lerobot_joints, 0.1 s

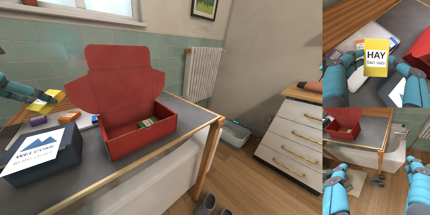R joints 22 62 19 94 100 -84 44, 482 -398 236, 45 64 -63, 82 -58 0, 126, tips 0 -75 146, 12 74 147, -12 74 147. L joints 6 72 3 123 55 -57 117, 472 383 155, 68 -13 -72, -18 -98 0, 50, tips 0 34 145, 12 -33 147, -12 -33 146. Torso joints 470. Base. Head 4 27. Camera 199 6 280, 89 6 -46, 7 -100 0
{"right_j1.pos": 21.6, "right_j2.pos": 61.7, "right_j3.pos": 19.1, "right_j4.pos": 94.3, "right_j5.pos": 99.8, "right_j6.pos": -83.6, "right_j7.pos": 43.9, "right_grip.pos": 100, "right_thumb_x.pos": 0.0, "right_thumb_y.pos": -75.0, "right_thumb_z.pos": 145.6, "right_index_x.pos": 11.5, "right_index_y.pos": 73.7, "right_index_z.pos": 146.7, "right_middle_x.pos": -11.5, "right_middle_y.pos": 73.7, "right_middle_z.pos": 146.7, "left_j1.pos": 5.9, "left_j2.pos": 72.2, "left_j3.pos": 3.0, "left_j4.pos": 123.4, "left_j5.pos": 55.1, "left_j6.pos": -56.6, "left_j7.pos": 116.5, "left_grip.pos": 40, "left_thumb_x.pos": 0.0, "left_thumb_y.pos": 33.9, "left_thumb_z.pos": 145.2, "left_index_x.pos": 11.5, "left_index_y.pos": -33.3, "left_index_z.pos": 146.6, "left_middle_x.pos": -11.5, "left_middle_y.pos": -33.4, "left_middle_z.pos": 146.5, "t1.pos": 470.0, "forward.pos": 0.0, "left.pos": 0.0, "turn_left.pos": 0.0, "pan.pos": 3.9, "tilt.pos": 27.3}

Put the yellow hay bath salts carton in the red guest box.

{"right_j1.pos": 21.6, "right_j2.pos": 61.7, "right_j3.pos": 19.0, "right_j4.pos": 94.2, "right_j5.pos": 99.7, "right_j6.pos": -83.6, "right_j7.pos": 43.9, "right_grip.pos": 100, "right_thumb_x.pos": 0.0, "right_thumb_y.pos": -74.9, "right_thumb_z.pos": 145.6, "right_index_x.pos": 11.5, "right_index_y.pos": 73.6, "right_index_z.pos": 146.8, "right_middle_x.pos": -11.5, "right_middle_y.pos": 73.6, "right_middle_z.pos": 146.8, "left_j1.pos": -9.2, "left_j2.pos": 74.1, "left_j3.pos": 13.3, "left_j4.pos": 129.5, "left_j5.pos": 62.4, "left_j6.pos": -49.7, "left_j7.pos": 107.2, "left_grip.pos": 28, "left_thumb_x.pos": 0.0, "left_thumb_y.pos": 25.0, "left_thumb_z.pos": 143.6, "left_index_x.pos": 11.5, "left_index_y.pos": -25.6, "left_index_z.pos": 145.5, "left_middle_x.pos": -11.5, "left_middle_y.pos": -27.4, "left_middle_z.pos": 145.8, "t1.pos": 470.0, "forward.pos": 0.0, "left.pos": 0.0, "turn_left.pos": 0.0, "pan.pos": 3.9, "tilt.pos": 27.3}
